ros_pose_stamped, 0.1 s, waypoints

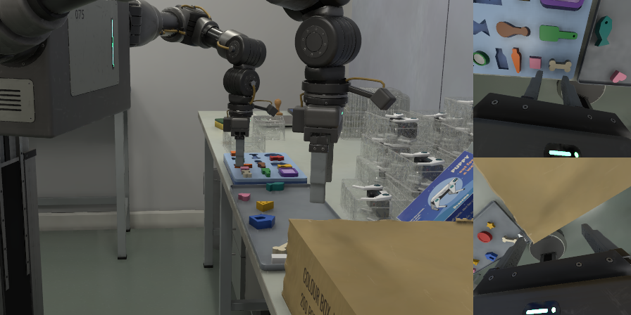R 582 -206 204, 0 0 -100, 0 -100 0, 110. L 306 505 64, 0 0 -100, 18 -98 0, 37. Camera 656 -1138 452, -21 95 -22, 98 22 2
right_pose: {position: {x: 0.5817, y: -0.2063, z: 0.2041}, orientation: {x: 1.000, y: 0.000, z: 0.000, w: 0.000}}
right_gripper: {position: 0.1100}
left_pose: {position: {x: 0.3055, y: 0.5053, z: 0.0645}, orientation: {x: -0.996, y: -0.093, z: 0.001, w: 0.000}}
left_gripper: {position: 0.0369}

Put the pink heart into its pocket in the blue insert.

right_pose: {position: {x: 0.5818, y: -0.2067, z: 0.2039}, orientation: {x: 1.000, y: 0.000, z: 0.000, w: 0.000}}
left_pose: {position: {x: 0.3422, y: 0.3864, z: 0.0647}, orientation: {x: -0.997, y: -0.071, z: 0.001, w: 0.001}}
